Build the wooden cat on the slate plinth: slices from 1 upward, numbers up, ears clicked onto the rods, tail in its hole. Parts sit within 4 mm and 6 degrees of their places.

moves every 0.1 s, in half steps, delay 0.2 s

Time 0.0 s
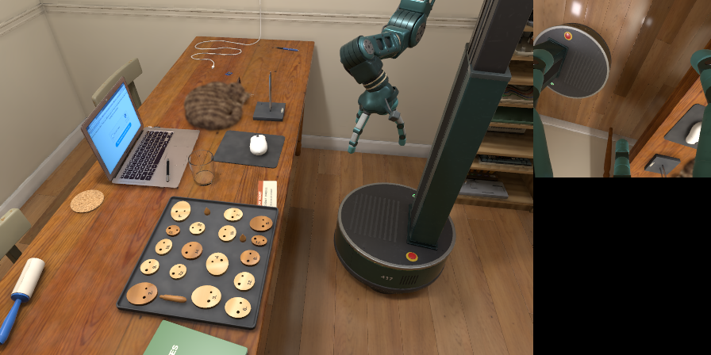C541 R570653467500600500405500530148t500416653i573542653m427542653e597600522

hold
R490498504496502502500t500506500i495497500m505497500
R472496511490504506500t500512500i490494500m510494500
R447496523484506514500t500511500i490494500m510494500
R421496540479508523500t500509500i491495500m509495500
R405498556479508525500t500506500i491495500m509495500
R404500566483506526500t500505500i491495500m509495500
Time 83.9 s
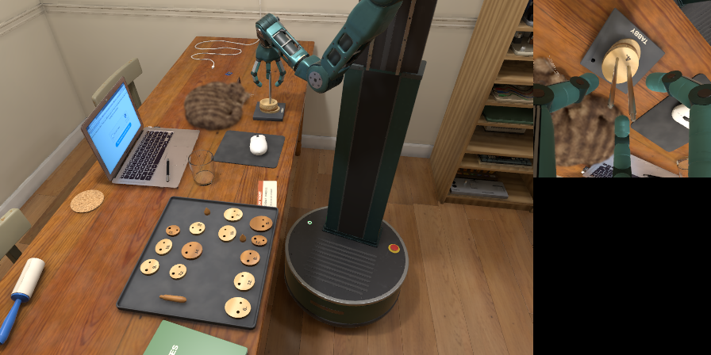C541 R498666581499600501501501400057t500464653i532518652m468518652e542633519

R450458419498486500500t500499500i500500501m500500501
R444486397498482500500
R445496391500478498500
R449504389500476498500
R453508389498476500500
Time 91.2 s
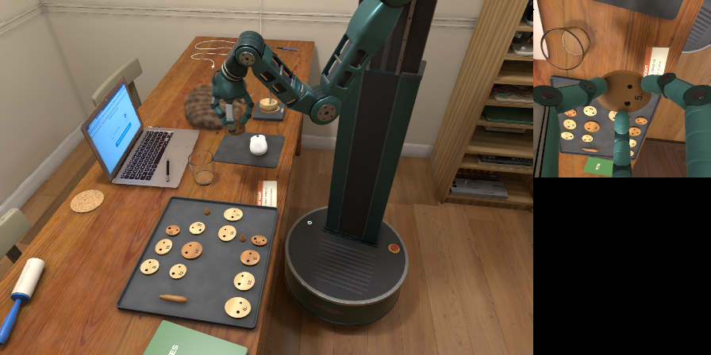C541 R472649482501600499587499450044t500473652i528516652m473516653e536636481

R468514581
R479516554
R489512526
hold
R500500500500502500500
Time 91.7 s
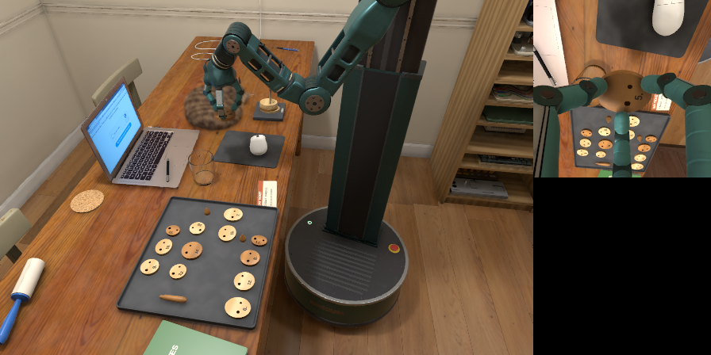C541 R464651502500600500586500449044t500473652i528516652m473516653e532634490

hold
hold
hold
B494500500
B483500500
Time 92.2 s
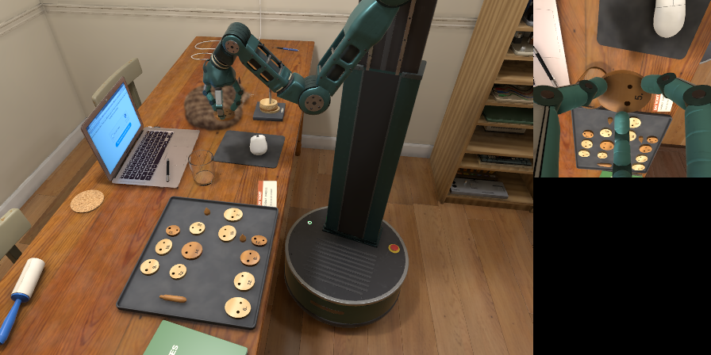C541 R464652503500600500585500448044t500473652i528516652m473516653e531634491

B470500500
B459500500
B449500500
B441500500
B435500499
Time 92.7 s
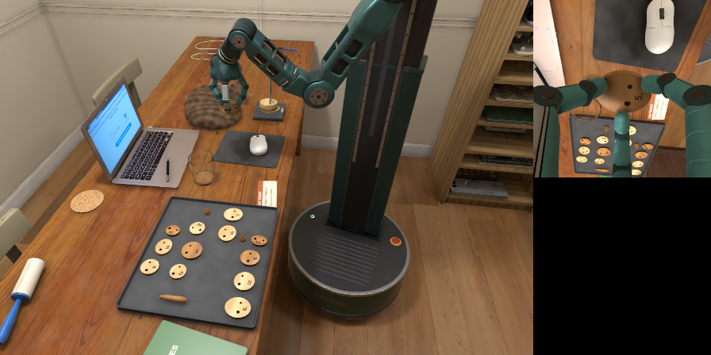C541 R469652514500600500585500448044t500473652i528516652m473516653e536634500

B431500499
B430500499
B432500500
B436500500
B441500500
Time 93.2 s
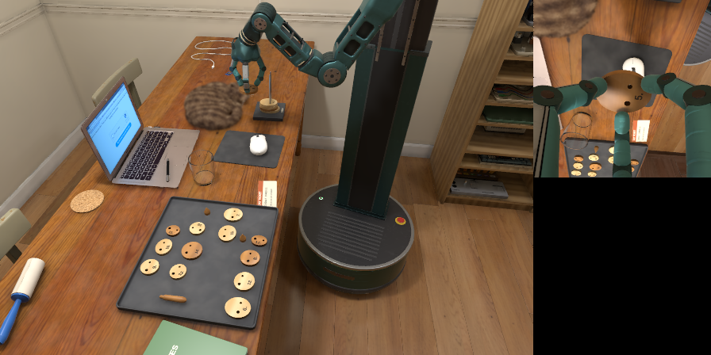C541 R483652546500600500585500448044t500473652i528516652m473516653e549634530

B450500500
B460500500
B472500500
B484500500
hold
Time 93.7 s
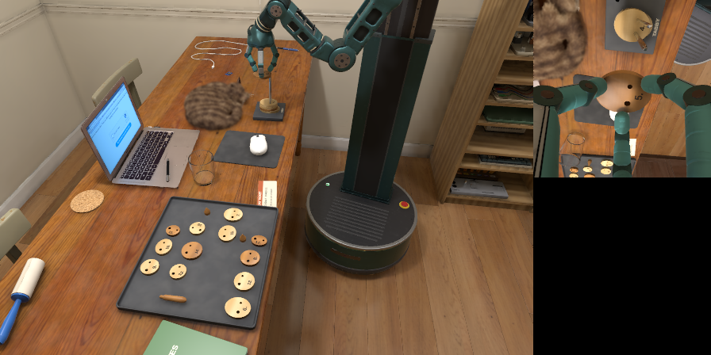C541 R493652570500600499585500448044t500473652i528516652m473516653e560634556

hold
hold
hold
hold
hold
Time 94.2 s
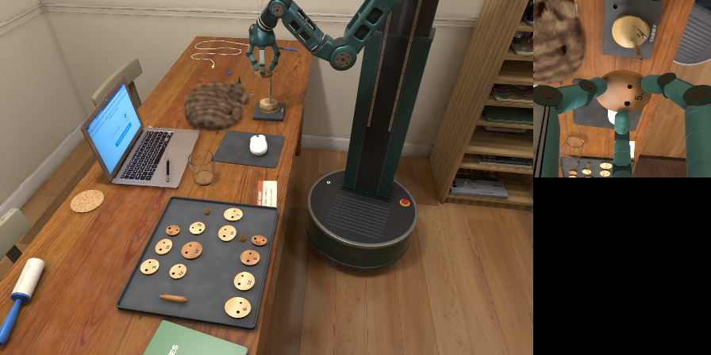C541 R494652572500600500585500448044t500473652i528516652m473516653e562634560

hold
hold
R509502524
R517504552
R521510562
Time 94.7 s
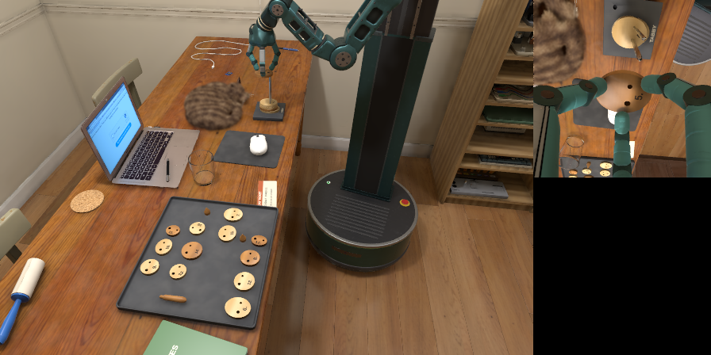C541 R494652572500600500585500448044t500473652i528516652m473516653e562634560

R519516552
R511514530
hold
hold
hold
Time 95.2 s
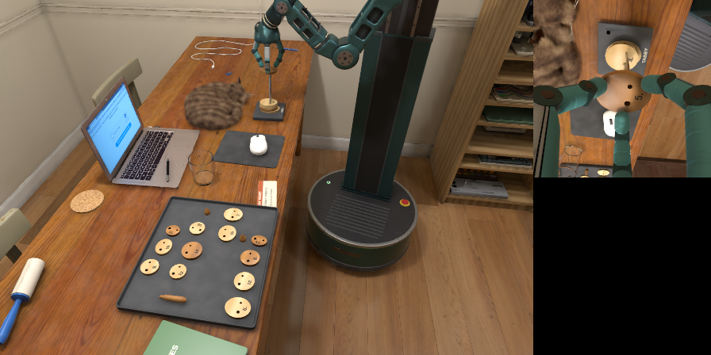C541 R498654584500600499585500448044t500473652i528516652m473516653e565636564

hold
hold
R502502500
R502506500
R500508500
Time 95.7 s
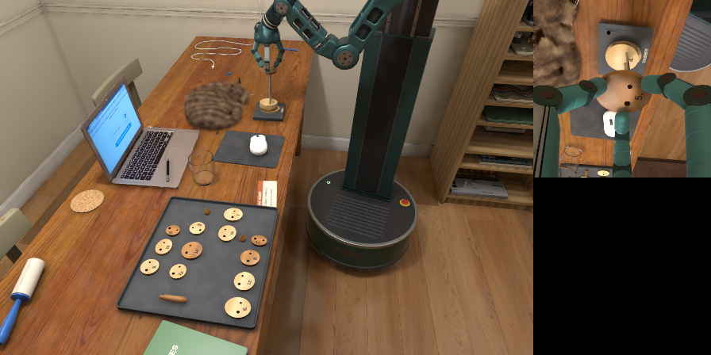C541 R498654584500600500585500448044t500473652i528516652m473516653e566636564

R500510500
R500510500
R500512500
R500512500
R500510500
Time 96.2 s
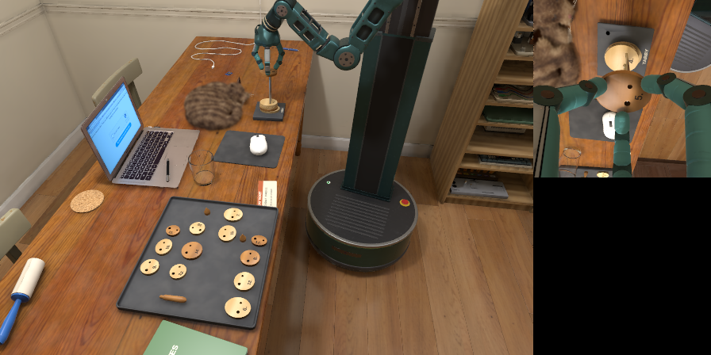C541 R498657584500600500585500448044t500473652i528516652m473516653e567636564

R500508500
hold
hold
hold
R500518500
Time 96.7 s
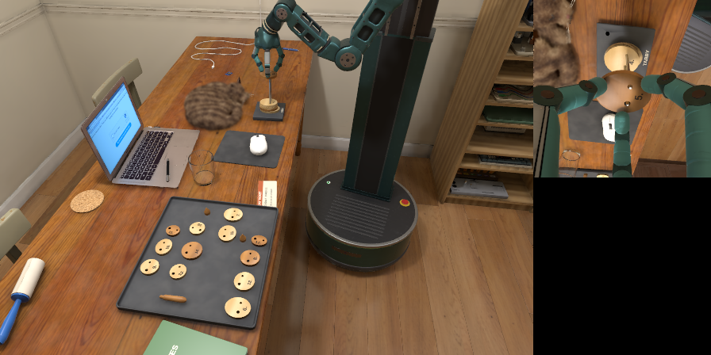C541 R498659584500600500585500448044t500473652i528516652m473516653e568637564

R500538500
R500560500
R500572500
R502578500
R500578500
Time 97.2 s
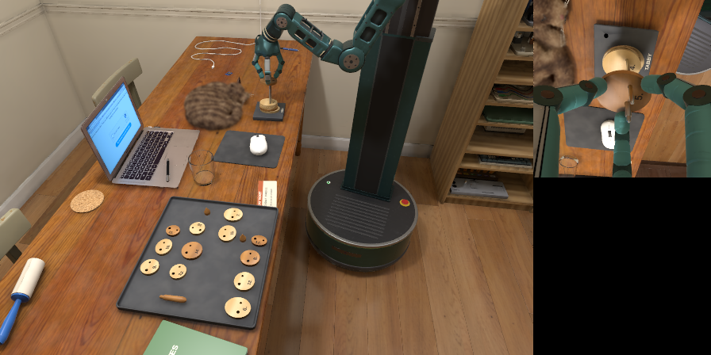C541 R498668584500600500585499448044t500473652i528516652m473516653e571638563

R500564500
R500546500
R502524500t500504498i492495497m508495497
R500510500t500497499i498499499m501499498
Rt500492500i503501500m497502499
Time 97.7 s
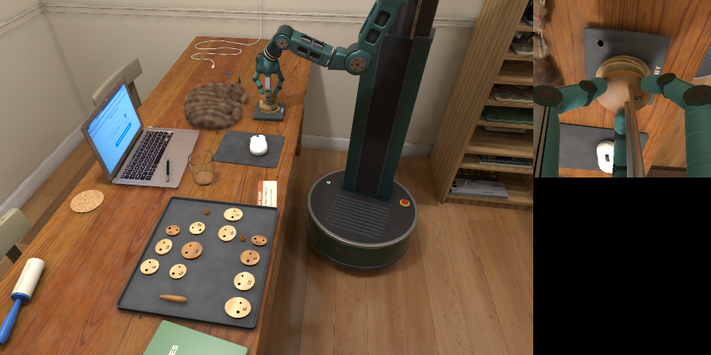C541 R498684584500600500585499448044t500473652i528516652m473516653e576640562

Rt500491501i503502500m496502500
R500498500t500494501i504502501
hold
Ri501500500
hold
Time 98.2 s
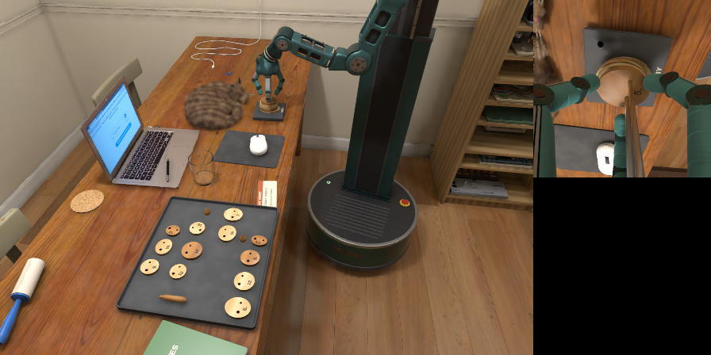C541 R498684584500600500585500448054t500464652i531518653m469518652e577640562

hold
R500478500
R500452500
R500418500
R500398498t500503500i498499500m502499500
R500390492500498500500t500503499i497498499m504498499
R497400478500496502500t500506499i492496498m508495498
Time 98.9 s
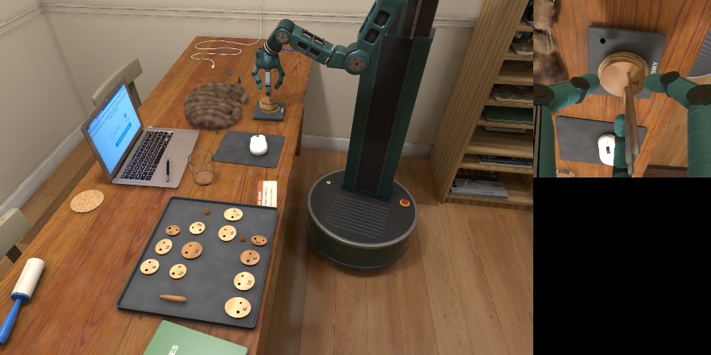C541 R498675584500600500585500448055t500464652i531518652m469518652e575639562

R495436442500492504500t500501500i499500500m501499500
R490474406500490504500t500503499i496498499m504498499
R491500384498494504500t500499501i502501501m497502501
R493508380498502504500t500499501i502501501
R501512382498512502500
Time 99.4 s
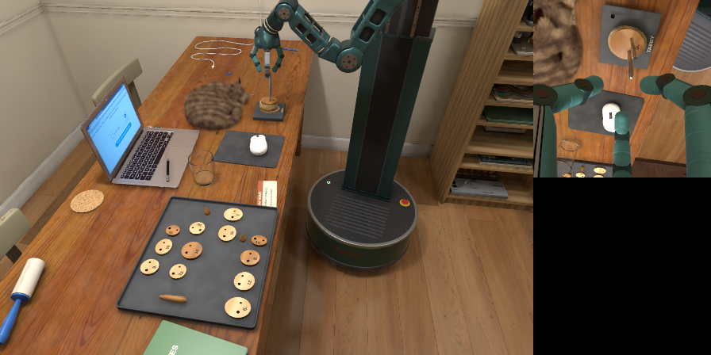C541 R497656573497600500588503452045t500469652i526515651m474515652e568637560

R509514384496518500500
R515516386496518498500
R515520386496516500500
R507522386
R499522386496502502500
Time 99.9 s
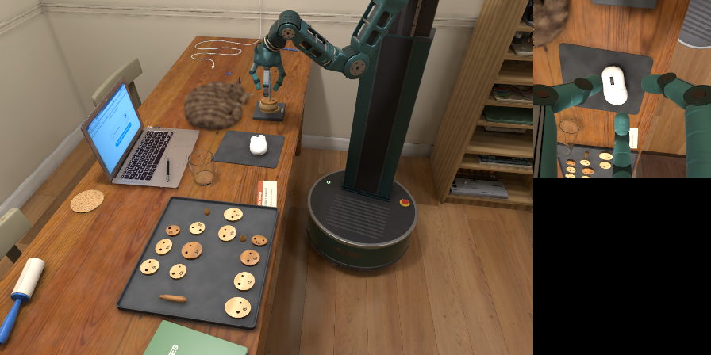C541 R498658543495600499583503444048t500468653i528516652m472516652e569637548

R489522386494494504500
R485524388494488506500
R485524388492484508500
R489524386492482508500
R501528388492484506500
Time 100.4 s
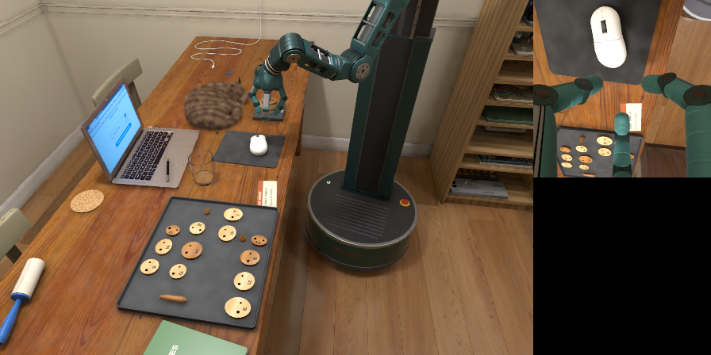C541 R497664514492600496582504443048t500468653i528516652m472516652e568634537

R517532392492490504500
R542536403494504500500
R560536419494516496500
R571536444496528494500
R571534466500534492500
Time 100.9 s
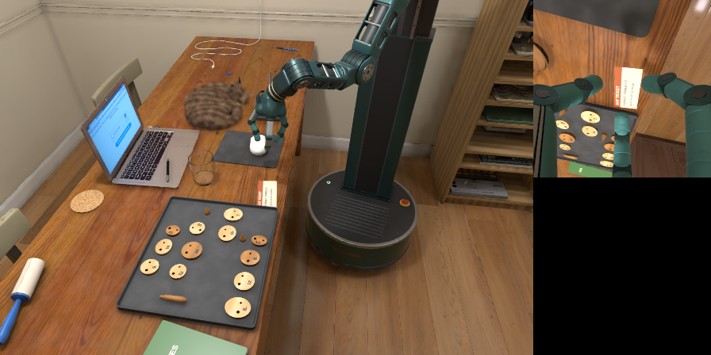C541 R499672486489599490587504451048t500468653i528516652m472516652e568631526

R568530482502538490500
R558526491502540488500
R550526497504540490500
R544526497504538490500
R540524497506538492500
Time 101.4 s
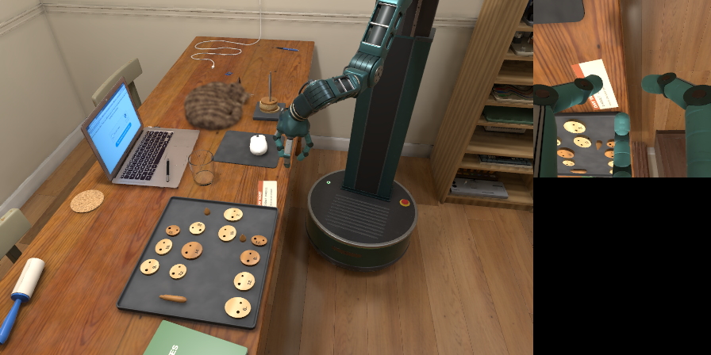C541 R516680477493599492569499427048t500468653i528516652m472516652e573630520

R536524495506538492500
R530528493506538492500
R524530491506538494500
R518530488504526496500
R514528486502514498500
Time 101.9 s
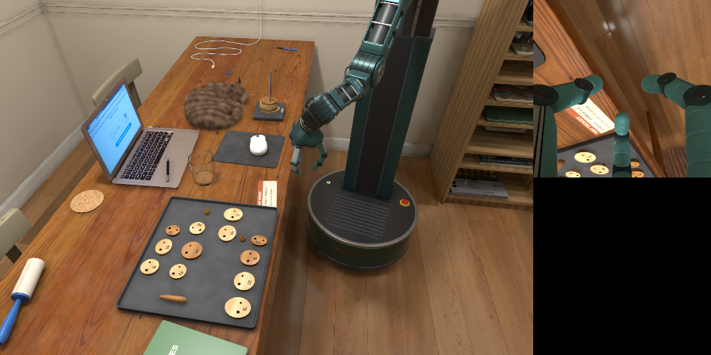C541 R526687476498600498540499408048t500468653i528516652m472516652e572627515

R508518490
R502506498500502498500
hold
hold
R500500500
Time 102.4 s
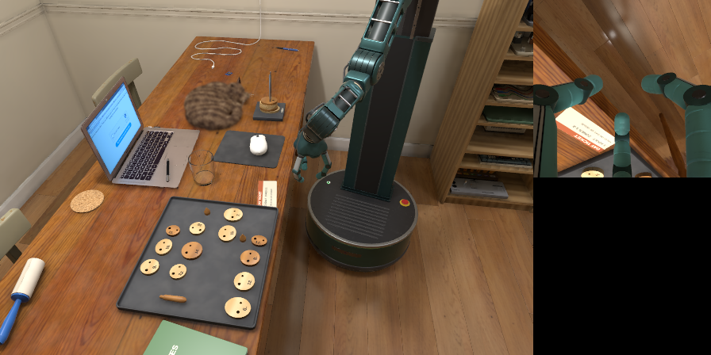C541 R529693474500600500527500404048t500468653i528516652m472516652e571623510

B505500500
B512500500
B522500500
B531500500
B541500500
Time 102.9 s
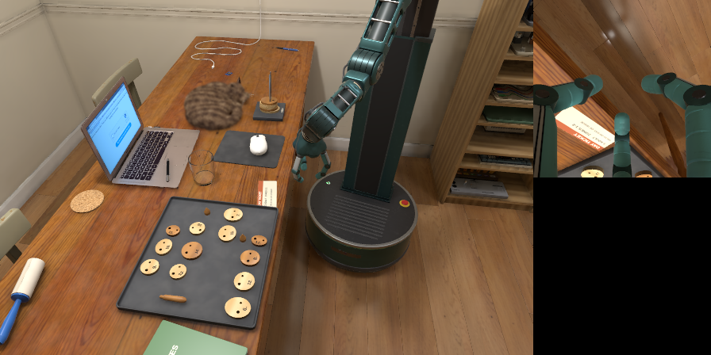C541 R528692472500600499527499404048t500468653i528516652m472516652e570623509

B548500500
B556500500
B561500499
B567500499
B570500499
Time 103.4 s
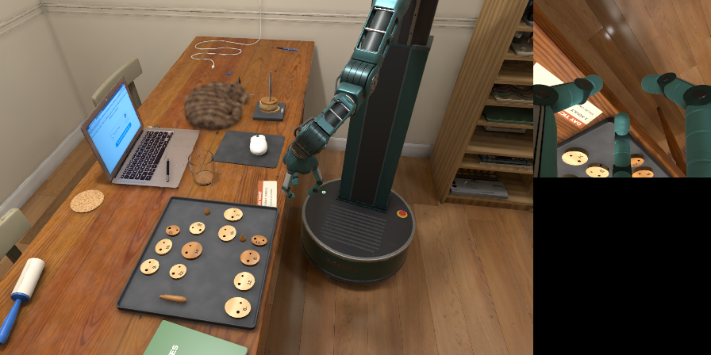C541 R520693453500600500527500404048t500468653i528516652m472516652e561623489

B573500500
B574500500
B575500500
B574500500
B572500499
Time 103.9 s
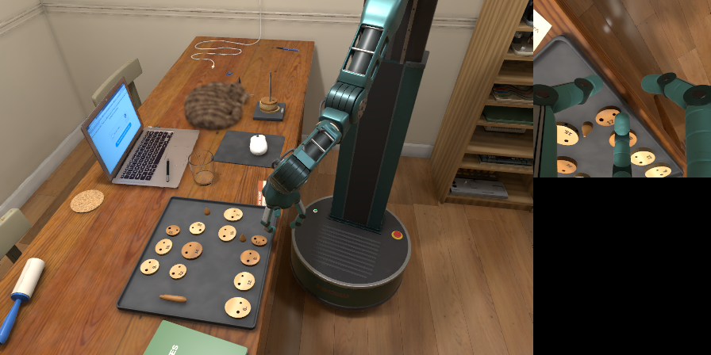C541 R505693420500600500527500404048t500468653i528516652m472516652e547623457

B568500499
B563500499
B557500500
B551500500
B543500500
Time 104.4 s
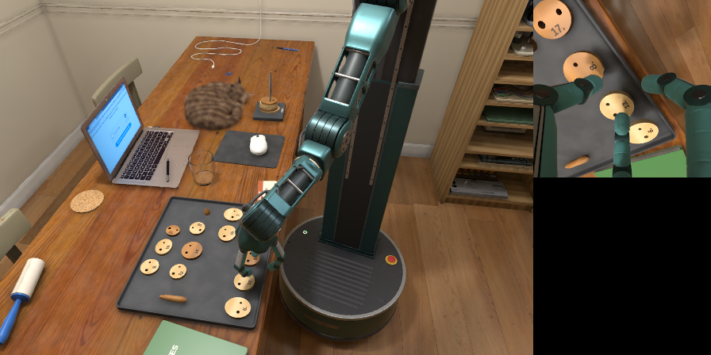C541 R490693387500600500527500404048t500468653i528516652m472516652e532623424

B535500500
B526500500
B517500500
hold
hold
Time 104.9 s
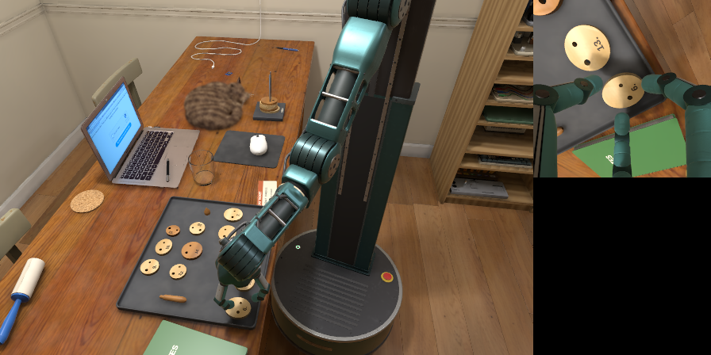C541 R482693368500600500527500404048t500468653i528516652m472516652e524623405

hold
hold
hold
hold
R498510494
